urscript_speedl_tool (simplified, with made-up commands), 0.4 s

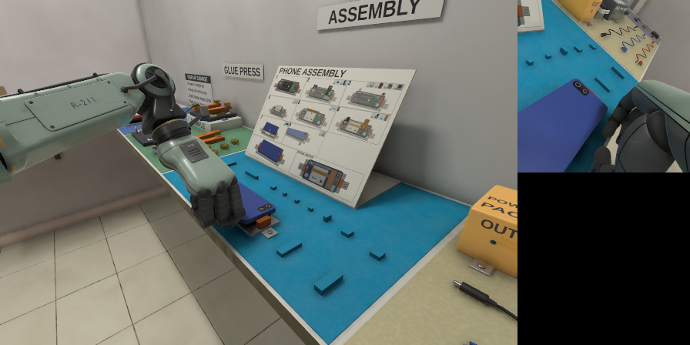R -88 286 400, 0 100 0, 73 0 -69, 6, tips 22 39 129, 24 75 131, 8 52 89, -13 48 80. Camera 301, -2 43 90, 100 4 0

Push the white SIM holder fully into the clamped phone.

speedl(in_tool([-0.011, 0.005, -0.026, 0.00, 0.00, 0.00]), a=5)
rq_move(235)
set_thumb([-0.001, -0.008, 0.000])
set_index([-0.001, 0.009, 0.000])
set_middle([0.000, 0.000, 0.000])
set_ring([0.000, 0.000, 0.000])
